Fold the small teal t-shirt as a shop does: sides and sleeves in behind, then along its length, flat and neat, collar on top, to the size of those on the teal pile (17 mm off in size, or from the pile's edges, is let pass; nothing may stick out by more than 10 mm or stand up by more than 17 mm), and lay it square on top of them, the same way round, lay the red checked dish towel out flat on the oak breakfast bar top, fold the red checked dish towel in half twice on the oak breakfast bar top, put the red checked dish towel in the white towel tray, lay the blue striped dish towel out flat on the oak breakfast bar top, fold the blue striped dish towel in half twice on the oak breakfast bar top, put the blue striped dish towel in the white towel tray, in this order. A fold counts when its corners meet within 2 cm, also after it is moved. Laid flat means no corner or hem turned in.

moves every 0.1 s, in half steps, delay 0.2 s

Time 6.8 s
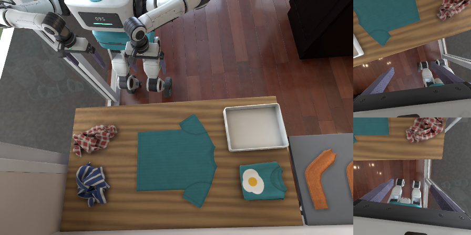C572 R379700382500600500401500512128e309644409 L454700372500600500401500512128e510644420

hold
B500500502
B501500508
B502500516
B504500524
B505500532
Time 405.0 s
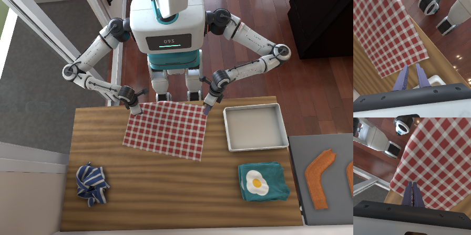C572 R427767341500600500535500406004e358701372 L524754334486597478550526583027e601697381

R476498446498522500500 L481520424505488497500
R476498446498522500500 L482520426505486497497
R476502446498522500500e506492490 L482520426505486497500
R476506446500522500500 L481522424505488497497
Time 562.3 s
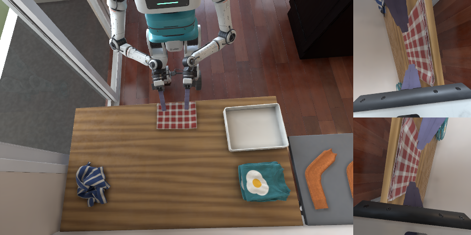C572 R462765347515541410506409460000e391741451 L496765349492545411504589545000e560741455

R488502564479500497500e477500564 L505496560488500501500
R488502566479500497500e481498564 L505496560490500500500
R489502562481500498500 L504498556490500502500
R494498536487500499500 L503498534
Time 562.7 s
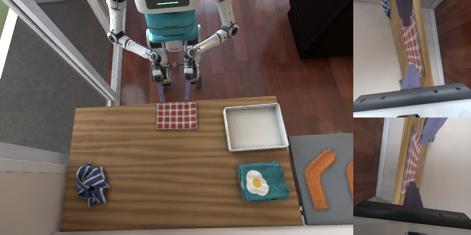C572 R460766360516528405504404473000e387742463 L497764361492538408503593537000e563742465

R498500511
L500500500
hold
L500500500
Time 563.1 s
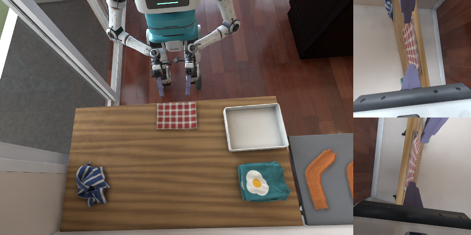C572 R459766366516520403503402480000e385741471 L498764367492534406502594534000e566741472

hold
hold
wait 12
R506500474513502501500 L497504476506500499500
R511500448523502503500 L493506450512500497500
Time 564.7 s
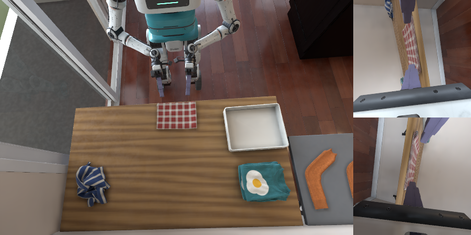C572 R459766366516520403503402480000e385741471 L498764367492534406502594534000e566741472

R515498437528500504500 L491508441514500499500
R515500439528498504500 L489508443516500498500
R516500441528498504500 L490506445516500498500
R514502446526500505500 L493508448514500499500
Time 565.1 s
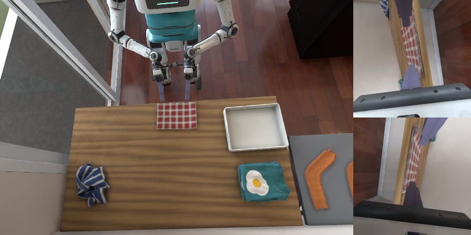C572 R462766355515536408505407464000e390742458 L496765356492542410503591542000e561742460

R511510467515500503500 L497514466508500500500
R503522487 L499522486
R501526496 L499524496
R500524498 L499522496
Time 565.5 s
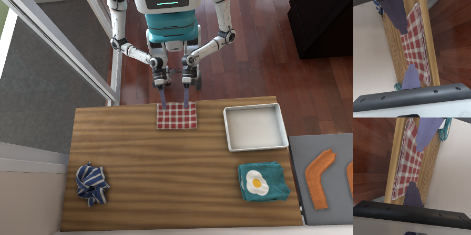C572 R464768346514550414508413451000e394742448 L495768347493550414504587550000e557742453

R500514498 L502514498
R500504500 L500504502
R500500508 L500502510
R500500516 L498502517
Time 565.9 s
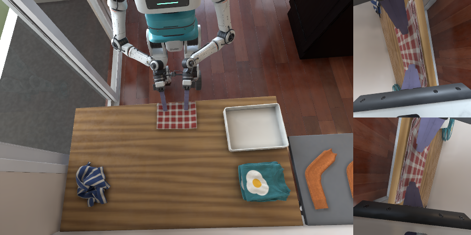C572 R464772345514549414508413451000e395742448 L495772347493549413504587549000e557742454

R498500519 L498500521
R498500519 L499500523
R500502520 L500500520
R500502518 L500500518
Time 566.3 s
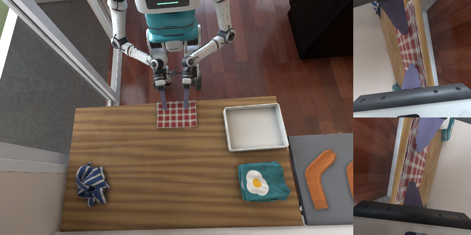C572 R464771348514549414508413451000e394742450 L495772350493550413504587549000e558742456

R500500510 L501502512
R499498504 L499500504
R500490500 L500488500
R500478500e493494487 L500476500
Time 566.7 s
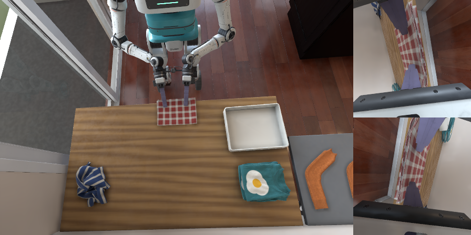C572 R464771352514549414508413451000e393743453 L495772354493549413504587549000e558743459

R500470500e493494485 L500472500
R497474503500500500510e493498497 L501474504498500500510
R489486523489500498500 L507486523488500501500
R477496546474500495520 L512496546476500501520
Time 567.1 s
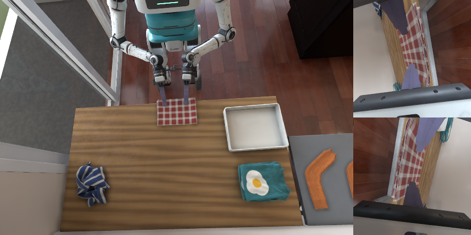C572 R464767352514550414508413451000e392742451 L495767354493549413504587549000e559742458

R474500559468500495500 L511502559470500503500e525498576
R474502559470500494510 L511502559470500503530e520494571
R476504557470500494500 L513504557470500503500e517494566
R477506552470500496508 L512506555469500501508e520492543
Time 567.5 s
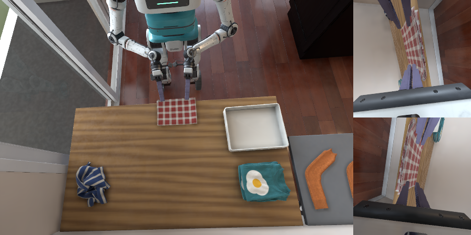C572 R459766362515533407505406467029e385741468 L497766364492533406502594533025e564742473

R481518533470500496500 L507518533469500501500e512494506
R485530507470500494509 L502530508470498503509e492502483
R489538496470500494500 L499536496470498503500
R491534496472500496500 L499534496472500502500
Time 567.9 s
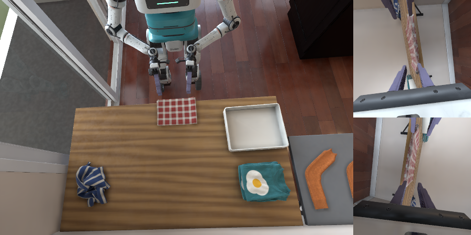C572 R455768371516514402502401486038e383740476 L499768373492514401501599514038e567741478

R496518499483500496500 L500520498484502502500
hold
L500500500500500500500
hold
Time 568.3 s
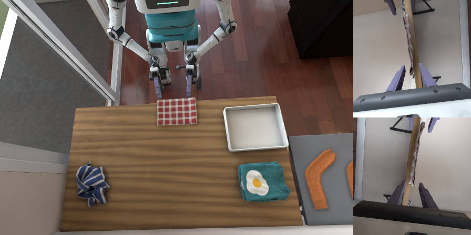C572 R453775371516495401499400505047e386741471 L499775373492495401500600495047e562743473

hold
R502500481 L502500479
R504500462500500500497 L502500463500500500497
R505498456 L503498458
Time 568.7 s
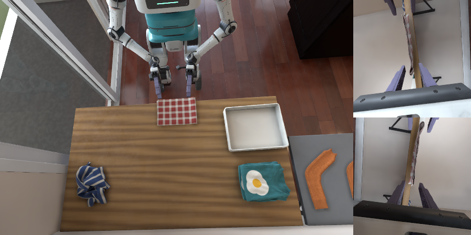C572 R453775370516495401499400505047e386742470 L499775372491495401500600495047e562743472

R502496465 L502496465
R500492482 L500492482
R499490496 L499490496500500500479
R500492502500500500479 L500490502
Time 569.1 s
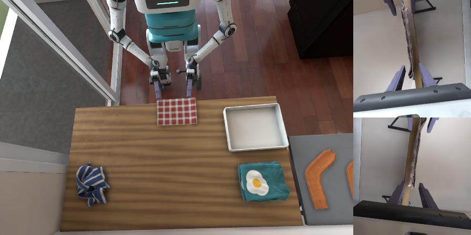C572 R453774362516495401499400505044e388742466 L500774364492494401500600494044e561743468

R500494502500500500474 L500494500500500502495
R500498498 L500498498
R499500496 L499500496500500500500
R501500496
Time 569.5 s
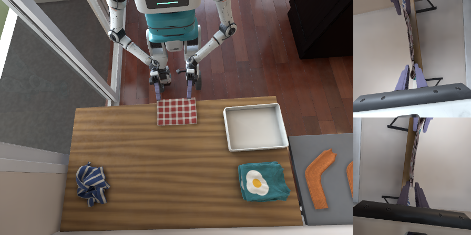C572 R453772362516495401499400505018e388742467 L500773364492494401499600494018e561743468

L500500498
hold
hold
R500506500500500500496 L500506500500500500496
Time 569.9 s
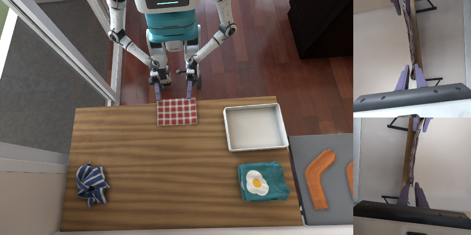C572 R453772361516495401499400505018e388742466 L499773363492494401499600495018e561743468

R500512500 L500510500
R500508500500500500496 L500508500500500500496
hold
R500500500500500500496 L500500500500500500496
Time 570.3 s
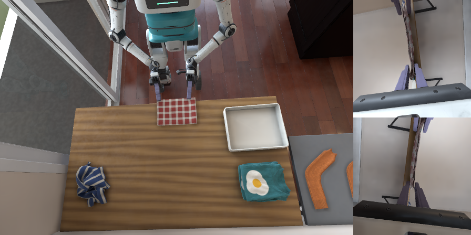C572 R453774361516495401499400505014e388742466 L499774363492494401499600494014e560743468

hold
R500500500500500500497 L500500500500500500497
hold
R500500500500500500497 L500500500500500500497
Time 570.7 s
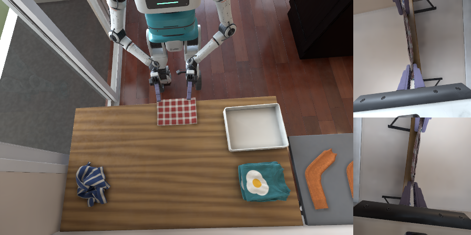C572 R453774361516495401499400505005e388742466 L499774363492494401499600494006e560743468

hold
hold
R500486500502500502500 L500488500504500499500
R500474500506500501500 L500474500506500499500
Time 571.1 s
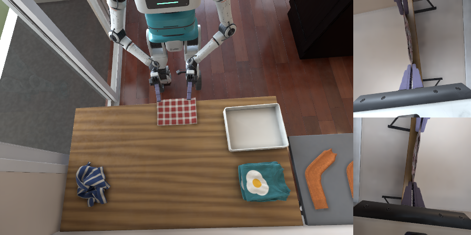C572 R453774361516495401499400505004e388742466 L499774363492494401499600494004e560743468

R500470502506500501505 L500470502506500499505
R500470500507500503500 L502470500506500501500
R500464492509500502500 L503464493508500500500
R501458485510500500500 L501458487510500500500
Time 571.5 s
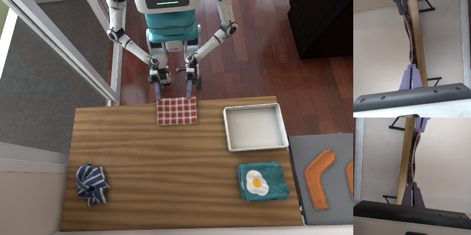C572 R454769361516499401500400501004e386742468 L499769363492499400500600499004e563742470

R501456485510500500500 L503456485512500499500
R501456485511500502500 L503454485512500499500
R501454485513500501500e493498489 L503454485511500502500
R502454483512500499500e493498479 L502454483511500502500
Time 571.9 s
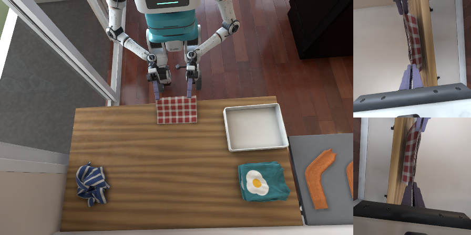C572 R454760359516507402500400493004e385741470 L500760361491508401500600508004e565741471

R503452479510500500500e497498470 L503452479510500500500
R505448474511500502500 L505450474510500500500
R505448474511500502500 L506448474510500500500
R505450474510500500500 L506448474510500500500
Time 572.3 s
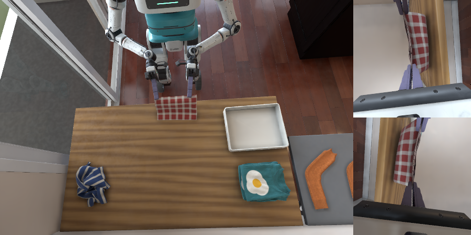C572 R454749354516516403500401484004e383740466 L500749356491516402499599516004e567741468

R505448474510500500500 L505448474511498502500
R505446476510500500500 L505446476511500502500
R506444488510500500500 L504444489510500500500
R507440503508500500500 L507440503508500500500
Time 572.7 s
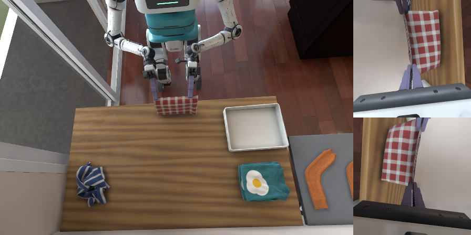C572 R455737349516524404501403476004e384740456 L502737351492524403499597524004e567739459

R506438509506500501500 L506436509506500501500e501488461
R506436507508500500500 L506436507506500501500
R505436505508500500500 L506438507508500500500
R506442507506500501500 L506442507508500500500
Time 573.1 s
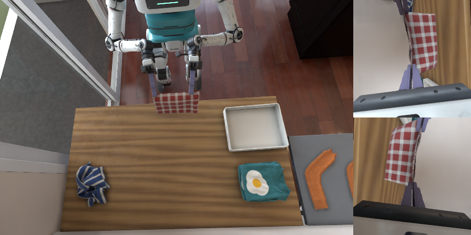C572 R457724349516530406501405470004e387738446 L503724351491530405499595530004e567737450

R503464505 L503464505
hold
hold
hold
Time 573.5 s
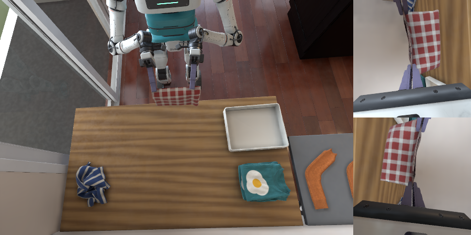C572 R458714350516533407501406466004e392737437 L504714352491534406499594534004e565735442

hold
hold
hold
hold
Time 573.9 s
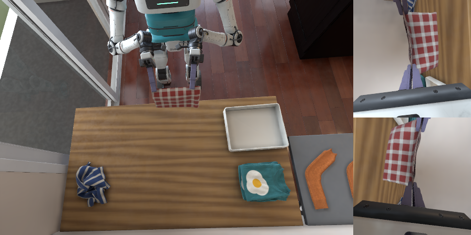C572 R458714350516533407501406466004e392737437 L504714352491533406499594534004e565735442

R500500500502500502500
hold
hold
hold
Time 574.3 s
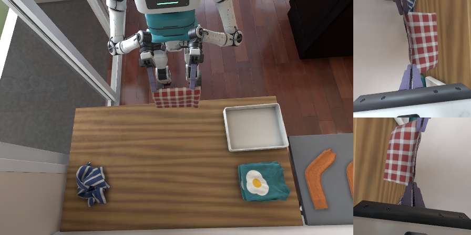C572 R458714350516534407502406466004e392737436 L504714352491533406499594534004e565735442

hold
hold
hold
hold
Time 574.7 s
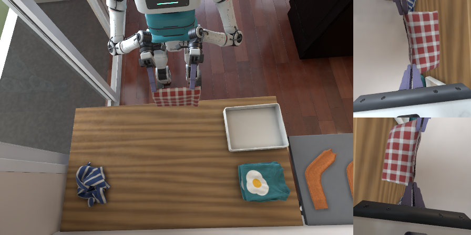C572 R458714350516534407502406466004e392737436 L504714352491533406499594534004e565735442

hold
hold
hold
hold
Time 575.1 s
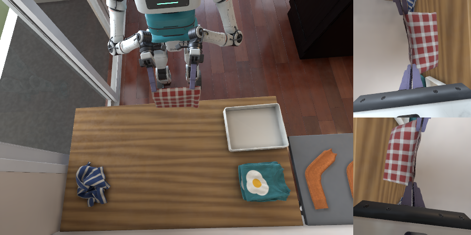C572 R458714350516534407502406466004e392737436 L504714352491533406499594534004e565735442

hold
B500500501
B501500506
B502500513
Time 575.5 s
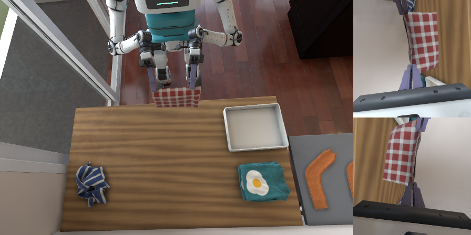C572 R458714350516534407502406466004e392737436 L504714352491533406499594534004e565735442

B502500521
R502500500 B503500529
B504500537
L502500500 B505500544
